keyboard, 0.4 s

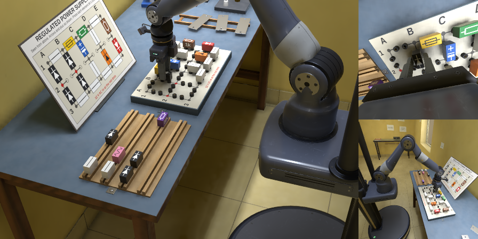R -84 866 1334, 0 100 0, 37 0 93, 29. Base. Camera 909, -3 62 78, 100 4 0

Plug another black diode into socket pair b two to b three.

> a1 r19 s2 z7
